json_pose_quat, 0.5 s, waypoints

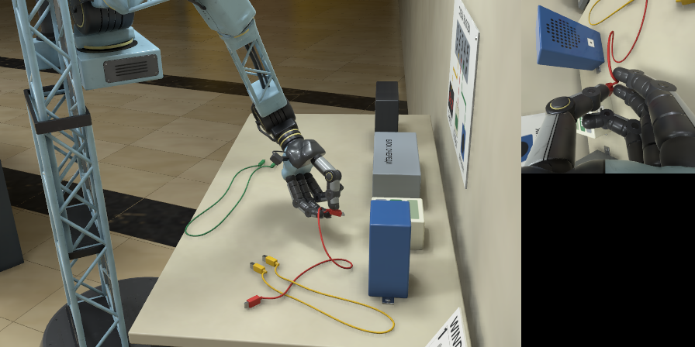R 422 -569 876, 12 -80 -59, -41 50 -76, 5, tips 0 -10 173, 30 16 179, 0 18 180, -30 -26 139. Base. Camera -224 -1783 1579, 33 85 -41, 92 -39 -5
{"arm": {"position": [0.422, -0.569, 0.876], "rotation": [0.042, 0.213, -0.865, 0.452], "gripper": 0.005, "thumb": [0.000, -0.010, 0.173], "index": [0.030, 0.016, 0.179], "middle": [0.000, 0.018, 0.180], "ring": [-0.030, -0.026, 0.139]}, "base": [0.000, 0.000, 0.000]}

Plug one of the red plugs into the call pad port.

{"arm": {"position": [0.455, -0.555, 0.857], "rotation": [-0.039, -0.005, -0.856, 0.515], "gripper": 0.000, "thumb": [0.000, 0.010, 0.161], "index": [0.030, 0.015, 0.178], "middle": [0.000, -0.008, 0.168], "ring": [-0.030, -0.026, 0.138]}}
